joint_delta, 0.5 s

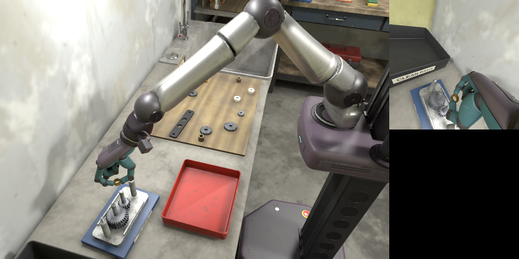R joints -13 53 24 70 -23 24 18, 649 358 1029, -8 16 -98, 90 43 -1, 7, tips 18 31 107, 18 61 108, 6 45 63, -10 43 56, -22 42 51. Torso joints 771. Base. Camera 357 810 1697, 13 -72 -68, -98 -20 1

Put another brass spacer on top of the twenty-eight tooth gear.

R466552479444494494512493t500503498i501494497m500499501r500500500l501500500 B500500500
